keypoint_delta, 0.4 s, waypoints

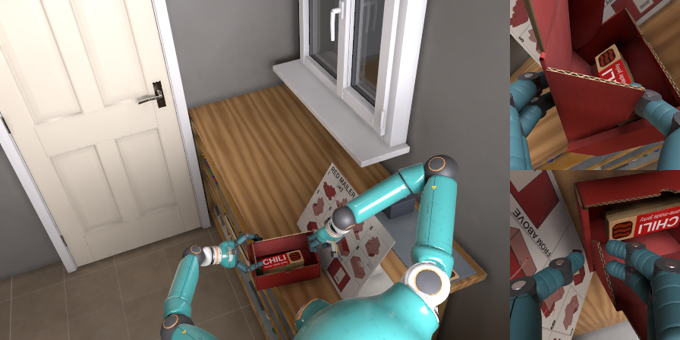R 119 1237 1072, -27 90 35, -96 -21 -19, 21, tips 0 -19 145, 12 18 147, -12 19 146. L -92 1263 1080, 86 37 34, 3 63 -78, 63, tips 0 39 145, 12 -41 146, -12 -41 147. Base. Camera 1389, -5 64 77, 100 8 0

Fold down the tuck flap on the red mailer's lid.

R535441528484508472478497470t500500500i500500500m500500500 L500500500500492511501511488t500494499i500509499m500509499 B500500500
